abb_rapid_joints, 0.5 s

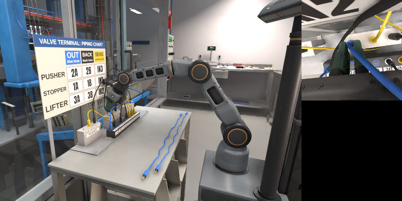R joints -7 27 76 -4 46 8, 663 66 121, 51 2 -86, 3 -100 0, 11. Torso joints 298. Base. Camera 139 861 408, 34 -90 -26, -93 -36 1
MoveAbsJ [-7.1,26.9,76.4,-3.8,45.9,7.6], vmax, fine, tool0;
g_MoveTo 11.5;
Set_torso [297.5];
Set_base [0.0,0.0,0.0];

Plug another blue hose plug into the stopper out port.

MoveAbsJ [-7.2,27.5,77.5,-4.3,44.6,8.0], vmax, fine, tool0;
g_MoveTo 0.0;
